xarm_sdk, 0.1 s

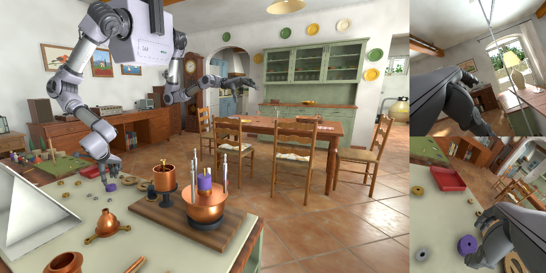R 31 -294 66, -1 0 -100, -50 87 0, 57, tips 15 10 125, 24 83 126, 5 83 126, -11 40 66, -27 38 59. L 457 249 426, 66 -26 -71, -75 -13 -65, 96, tips 15 12 123, 26 -105 124, 5 -106 125, -16 -106 122, -40 -102 103. Base. Camera 836 -771 467, -51 83 -25, 85 52 -1
right.set_servo_cartesian([31.3, -293.7, 66.1, 179.8, -0.3, -150.2])
right.set_gripper_position(509)
right.move_thumb(14.7, 10.5, 124.6)
right.move_index(23.8, 83.0, 125.8)
right.move_middle(5.0, 82.8, 125.6)
right.move_ring(-11.3, 39.9, 66.0)
right.move_little(-27.1, 37.9, 59.3)
left.set_servo_cartesian([456.6, 248.6, 426.1, -137.4, -16.4, -94.7])
left.set_gripper_position(850)
left.move_thumb(15.0, 12.0, 123.1)
left.move_index(25.9, -105.4, 124.4)
left.move_middle(5.0, -106.2, 125.3)
left.move_ring(-16.1, -106.3, 121.7)
left.move_little(-39.7, -102.0, 103.2)
base.move(0.0, 0.0, 0.0)

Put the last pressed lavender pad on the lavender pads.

right.set_servo_cartesian([32.3, -294.3, 52.6, 180.1, -0.1, -150.3])
right.set_gripper_position(511)
right.move_thumb(14.8, 10.2, 124.6)
right.move_index(23.8, 82.7, 125.8)
right.move_middle(5.0, 82.5, 125.6)
right.move_ring(-11.4, 39.9, 66.1)
right.move_little(-27.4, 37.8, 59.4)
left.set_servo_cartesian([456.6, 248.6, 426.2, -137.4, -16.4, -94.7])
base.move(0.1, 0.1, 0.0)
